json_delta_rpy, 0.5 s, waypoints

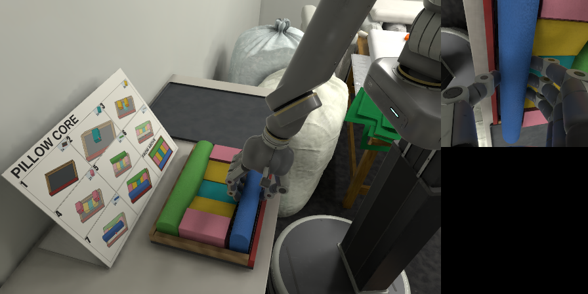R 476 128 985, 19 -7 -98, 93 -31 20, 39, tips 0 -34 175, 30 28 178, 0 29 177, -30 29 177. Base. Camera 597 624 1572, -6 -74 -66, -100 7 2

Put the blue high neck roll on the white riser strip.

{"arm": {"position": {"x": -0.9, "y": 0.2, "z": 0.9}, "rotation": {"roll": -0.1, "pitch": -0.1, "yaw": 0.0}, "grip": 0.27, "thumb": {"thumb_x": 0.0, "thumb_y": -2.1, "thumb_z": 0.1}, "index": {"index_x": 0.0, "index_y": 2.0, "index_z": 0.0}, "middle": {"middle_x": 0.0, "middle_y": 2.0, "middle_z": 0.0}, "ring": {"ring_x": 0.0, "ring_y": 2.1, "ring_z": 0.1}}, "base": {"forward": 0.2, "left": 0.0, "turn_left": 0.0}}
